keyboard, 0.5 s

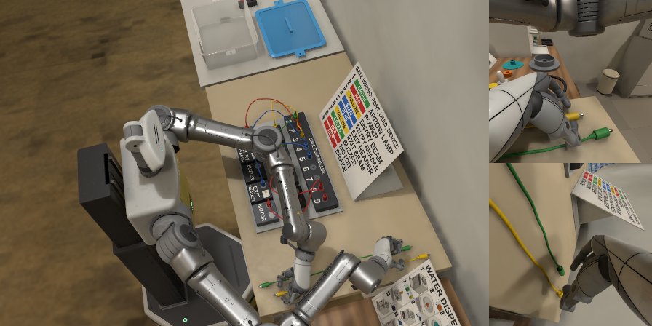R 327 1538 614, 76 64 7, -4 -6 100, 18, tips 16 27 122, 17 75 124, 7 47 80, -11 43 71. L -76 1563 511, -62 77 -16, -23 2 97, 16, tips 16 -28 122, 17 -74 124, 7 -47 80, -11 -43 71. Base. Camera 2399, -10 83 55, 99 13 0

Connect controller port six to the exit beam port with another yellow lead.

R> x1 L> f10 s1 e1 x12 thumb 1 -5 0 index 1 7 0
